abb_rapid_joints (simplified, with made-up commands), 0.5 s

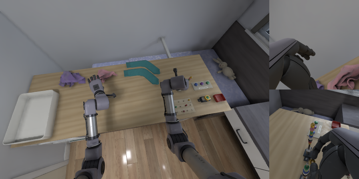R joints 17 0 93 -32 -89 97, 549 -368 1008, 41 8 -91, -5 -99 -11, 1, tips 15 34 108, 22 56 110, 5 44 67, -12 41 59, -27 39 54. L joints 6 -2 104 151 43 -158, 607 209 1017, 52 24 -82, -80 -21 -57, 96, tips 15 12 123, 26 -105 124, 5 -106 125, -16 -106 122, -40 -102 103. Torso joints 581. Base. Camera 221 -7 1673, 43 -5 -90, -12 -99 0
T_ROB_R: MoveAbsJ [17.1,0.4,92.6,-31.7,-89.1,96.7], v10, fine, tool0;
T_ROB_R: g_MoveTo 0.8;
T_ROB_R: Set_thumb [15.2,34.1,108.3];
T_ROB_R: Set_index [21.7,56.0,109.5];
T_ROB_R: Set_middle [5.0,43.8,66.7];
T_ROB_R: Set_ring [-11.6,41.2,59.0];
T_ROB_R: Set_little [-27.4,38.7,54.1];
T_ROB_L: MoveAbsJ [6.2,-2.5,104.5,150.5,43.2,-158.4], v10, fine, tool0;
T_ROB_L: g_MoveTo 96.0;
T_ROB_L: Set_thumb [15.0,12.0,123.1];
T_ROB_L: Set_index [25.9,-105.4,124.4];
T_ROB_L: Set_middle [5.0,-106.2,125.3];
T_ROB_L: Set_ring [-16.1,-106.3,121.7];
T_ROB_L: Set_little [-39.7,-102.0,103.2];
Set_torso [581.3];
Set_base [0.0,0.0,0.0];

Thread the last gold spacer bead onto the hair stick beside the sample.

T_ROB_R: MoveAbsJ [18.2,0.1,89.7,-32.1,-87.6,97.6], v30, fine, tool0;
T_ROB_R: g_MoveTo 0.4;
T_ROB_R: Set_thumb [16.1,38.0,106.5];
T_ROB_R: Set_index [21.7,52.9,107.4];
T_ROB_R: Set_middle [5.0,43.8,67.2];
T_ROB_R: Set_ring [-11.5,41.3,59.2];
T_ROB_R: Set_little [-27.4,38.7,54.2];
Set_base [0.2,0.1,0.0];
